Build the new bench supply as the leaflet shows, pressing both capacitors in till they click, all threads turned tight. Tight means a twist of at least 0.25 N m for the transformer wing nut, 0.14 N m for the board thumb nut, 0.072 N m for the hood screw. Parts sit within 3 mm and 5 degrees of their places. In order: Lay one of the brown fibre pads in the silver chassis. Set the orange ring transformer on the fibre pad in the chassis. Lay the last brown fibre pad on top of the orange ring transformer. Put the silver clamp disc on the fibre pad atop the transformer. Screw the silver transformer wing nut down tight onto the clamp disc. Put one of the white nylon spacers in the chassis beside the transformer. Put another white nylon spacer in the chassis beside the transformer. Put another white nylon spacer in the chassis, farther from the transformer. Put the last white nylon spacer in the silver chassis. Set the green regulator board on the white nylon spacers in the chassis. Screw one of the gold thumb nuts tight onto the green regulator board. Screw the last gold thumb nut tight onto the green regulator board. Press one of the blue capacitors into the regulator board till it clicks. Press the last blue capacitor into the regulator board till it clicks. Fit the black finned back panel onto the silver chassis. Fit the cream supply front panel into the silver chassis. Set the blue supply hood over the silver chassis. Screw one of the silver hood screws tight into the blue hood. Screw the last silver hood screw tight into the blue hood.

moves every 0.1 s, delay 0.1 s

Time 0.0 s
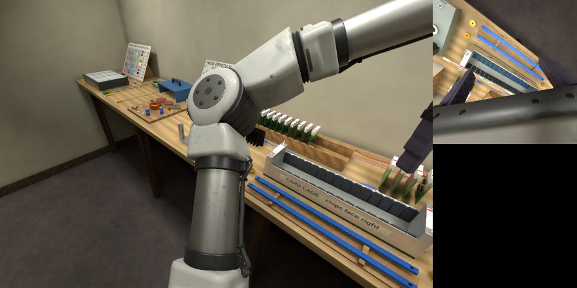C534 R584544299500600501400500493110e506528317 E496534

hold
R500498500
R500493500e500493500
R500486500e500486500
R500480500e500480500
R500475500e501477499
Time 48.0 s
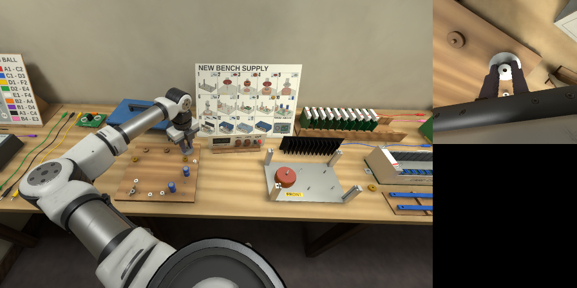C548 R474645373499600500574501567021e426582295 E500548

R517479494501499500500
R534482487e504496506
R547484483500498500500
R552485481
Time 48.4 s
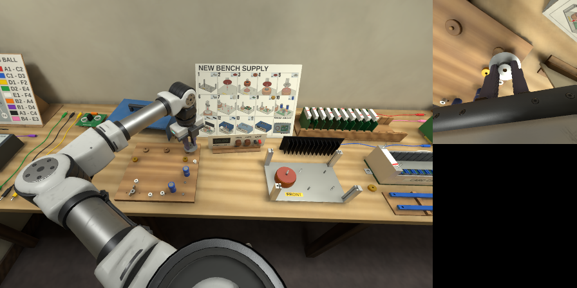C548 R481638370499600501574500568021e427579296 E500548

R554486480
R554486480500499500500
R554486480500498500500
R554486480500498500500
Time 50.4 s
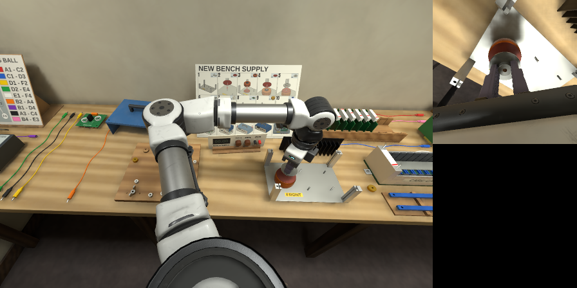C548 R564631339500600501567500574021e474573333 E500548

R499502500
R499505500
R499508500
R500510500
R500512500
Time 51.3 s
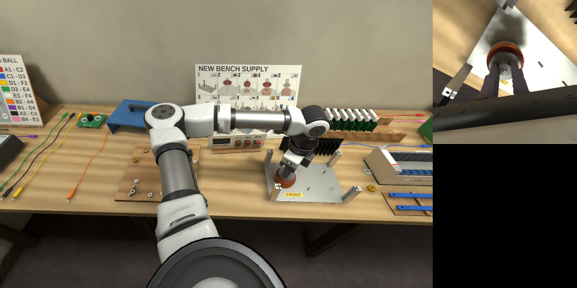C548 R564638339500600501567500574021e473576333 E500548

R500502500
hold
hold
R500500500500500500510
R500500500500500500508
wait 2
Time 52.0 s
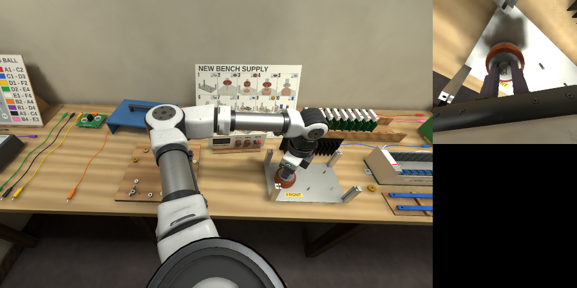C548 R564639339500600501567500574021e473577333 E500548

hold
hold
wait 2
R500492500
R498484500
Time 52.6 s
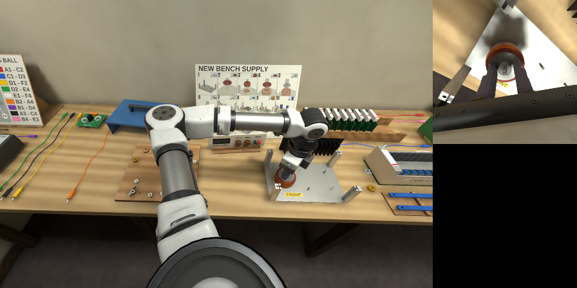C548 R564639339500600501567500574029e473577333 E500548

R488474499500497500500
R475470497500495500500e475487490
R459474496500494500500e463491483
R448483495499494500519
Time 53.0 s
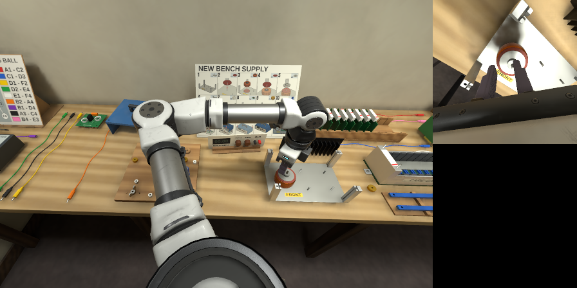C548 R558629338500600501564499577029e469573331 E500548

R442491495499493501500
R441494494500493501500
R441498494500494500500
R441500494500494500500e452504456
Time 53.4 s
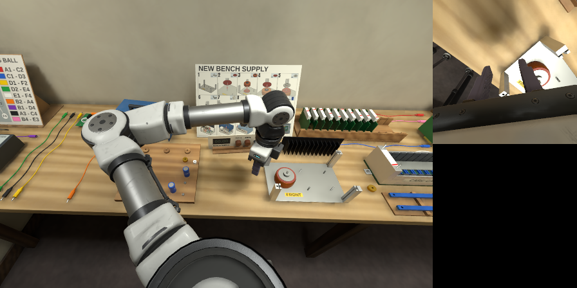C548 R535625336499600501556500583048e448571319 E500548

R441502494499494500500e454507452
R441503494500494501500e459507450
R441504494500493501500
R441505494500493501500
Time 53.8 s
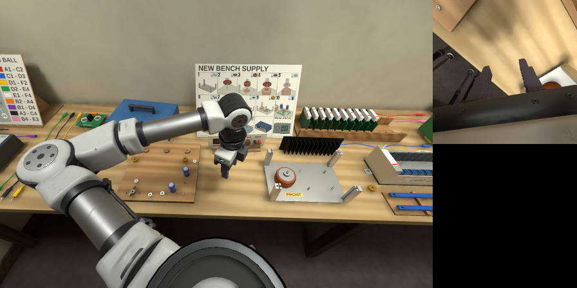C548 R511625334500600501549500587048e429573300 E500548

R441506494499494500500
R441506495499494500500
R441506495500493500500
R441506494500493501500e485507447
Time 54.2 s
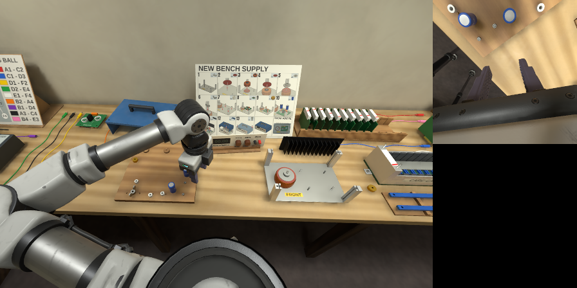C548 R484628332500600500539500592048e416576271 E500548

R441507494500494501500e490509449
R442508494500494501500
R442508495500494500500
R442509494500493500500
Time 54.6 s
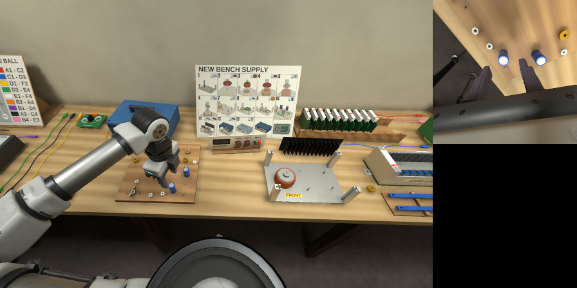C548 R463632329499600500532500595048e413579256 E500548

R441509495500493501500
R443509494500494501500
R451509495500494501500
R462509496500494500500
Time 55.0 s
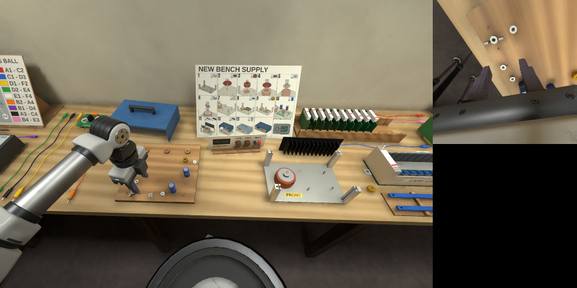C548 R440635327500600500524501597048e413580242 E500548

R479509498e501507493
R492508500
hold
hold
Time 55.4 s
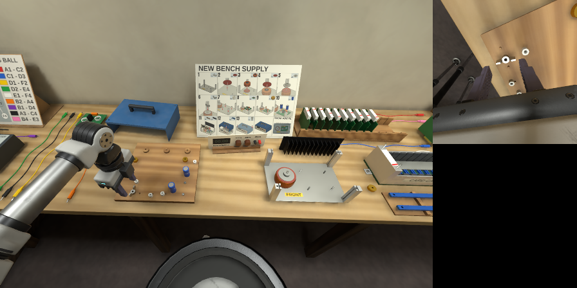C548 R432638327500600499519501598048e413582238 E500548

R501500500
hold
hold
R501506500500499500496
R501512500
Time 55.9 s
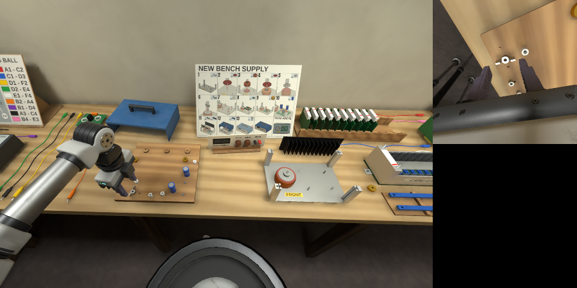C548 R432638327499600500519501598048e413582238 E500548

R501517500
R500517500
R500515500
R500511500
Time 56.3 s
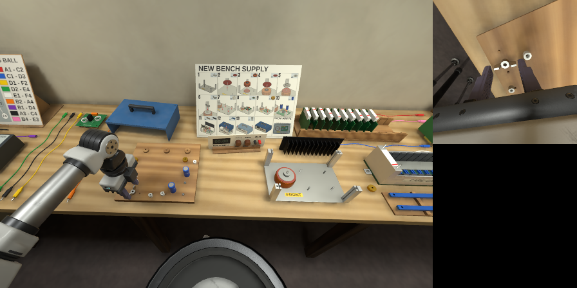C548 R432644327500600499519501598044e413585238 E500548

R500506500
hold
hold
R500500500500500500483
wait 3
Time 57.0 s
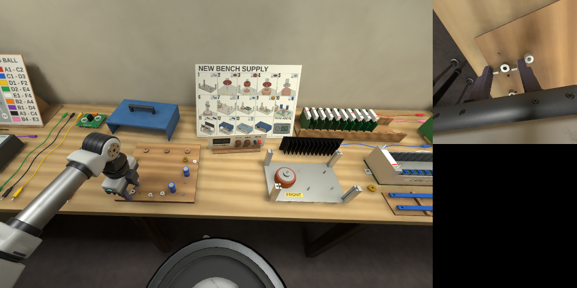C548 R432647327499600499519501598044e413586238 E500548

hold
hold
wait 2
R500495500
R501489500500501500500
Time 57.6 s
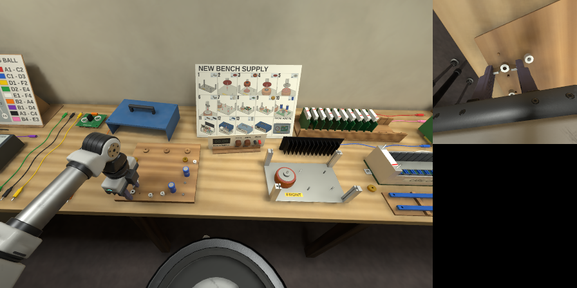C548 R432647327499600499519501598037e413586238 E500548

R510479501500502500500
R522472502500504500500
R537472504500505500500
R548477505500506500500
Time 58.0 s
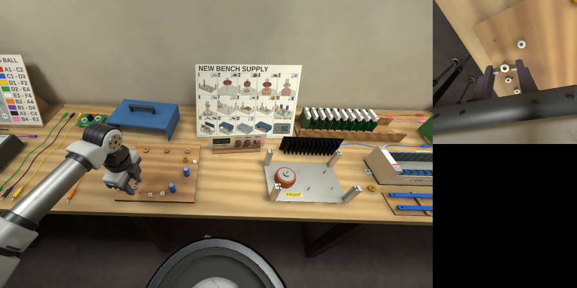C548 R438638327499600500522500597037e413582239 E500548

R556483506500506500500e499494530
R558486506500505500500e500497535
R559490505500505500500
R559492505500505499500
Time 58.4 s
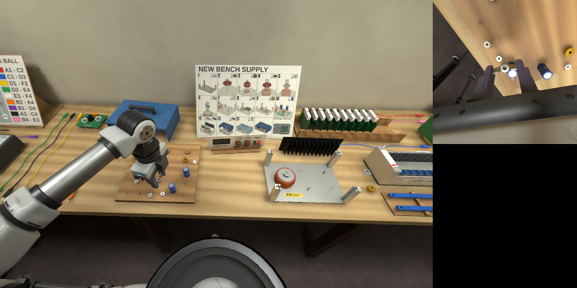C548 R460631329499600500530500596037e412579251 E500548

R560493506500505499500
R560494506500505499500
R560495506500506500500
R560495506500506500500e519498557
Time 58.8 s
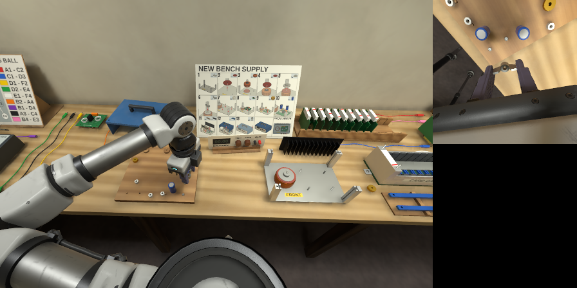C548 R484628331499600500536500593037e415576270 E500548

R559496506500505500500e525497558
R559497506500505499500e529497556
R559498506500505499500e533495554
R560497506500505499500e540494554
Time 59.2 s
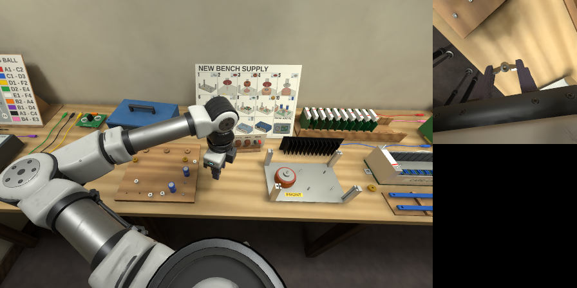C548 R512626334499600500544500590037e428574298 E500548

R560498506500505500500e544495552
R560499506500506500500e546496548
R559501506500506500500e550499544
R559500506500505499500
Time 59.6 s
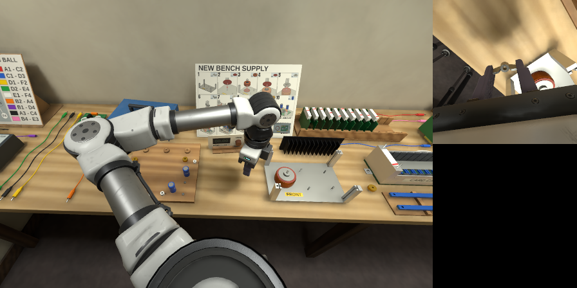C548 R533626336499600500550501586037e442572314 E500548

R559501506500505499500
R558503505501505499500
R551505505501505500500
R540506504500505500500
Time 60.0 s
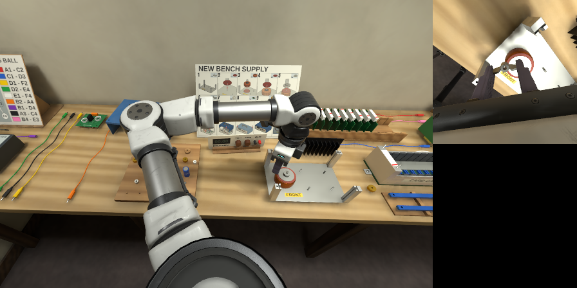C548 R559627338499600501557500582037e468571331 E500548

R522507503
R508508501
hold
hold
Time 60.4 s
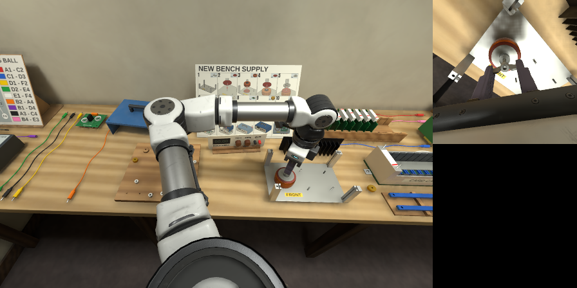C548 R565630339499600500559501581037e474572333 E500548

R500500500
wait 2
R500503500
R499505499
R499508499
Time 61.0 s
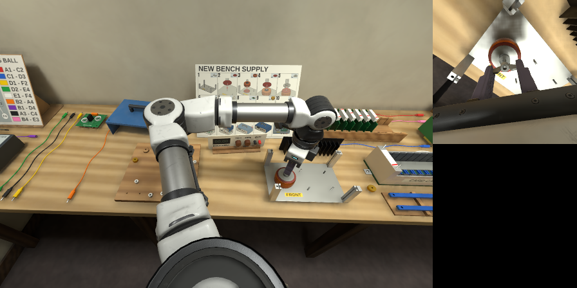C548 R564631339499600500559500581037e474573333 E500548

R500509500
R500509500
R500507500
R500504500
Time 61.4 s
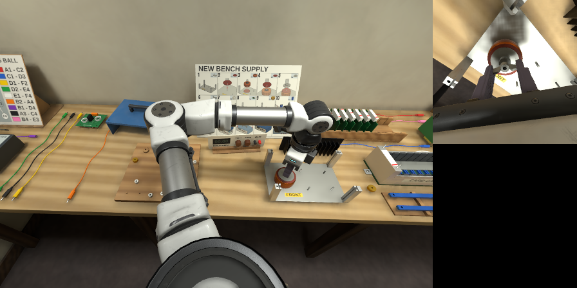C548 R564634339499600500559501581037e474574333 E500548

hold
hold
R500500500500522500500e500503500
R500500500500544500500
R500501501500556499500
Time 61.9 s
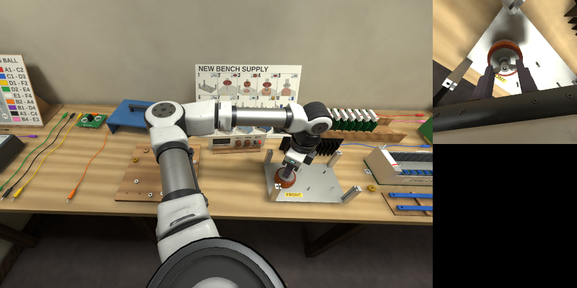C548 R564635339499600500566500575037e474575333 E500548

R500501501500556499500
R500500501500557500500
R500500501501557500500
R501500501500557500500e498502500
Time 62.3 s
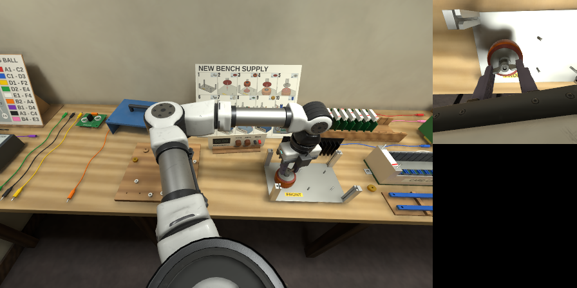C548 R564634339499600500600501507037e474575333 E500548

R501501501500553500510
R501500501500534499509
R501500501500514499500
hold
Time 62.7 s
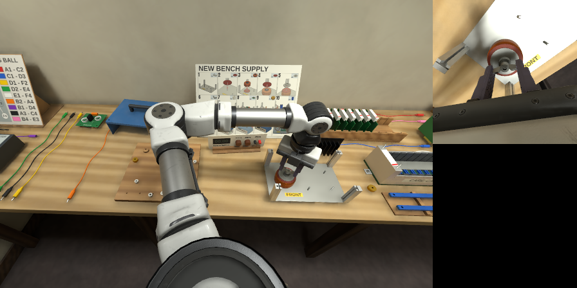C548 R564634339499600500581501441038e474575333 E500548

R500501500500500500500
hold
R500500500
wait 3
R504497506
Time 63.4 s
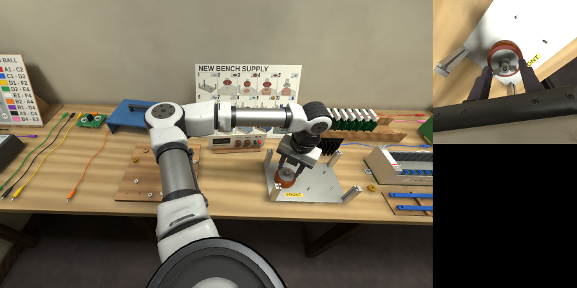C548 R564635339499600500580501441046e474576333 E500548

R509495511
R515495508
R518497499
R519499492
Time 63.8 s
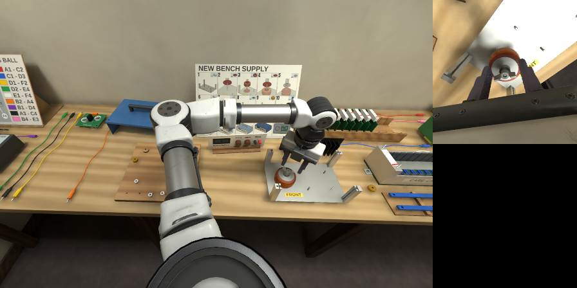C548 R569633342499600500581501441046e477575334 E500548

R517500487
R513501483
R507500479
R498500479
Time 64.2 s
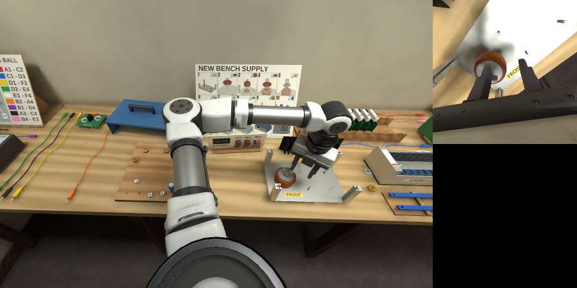C548 R575633336499600500580501441046e483574335 E500548

R490500482
R483500488e482503496
R479500496e479505496
R479500507
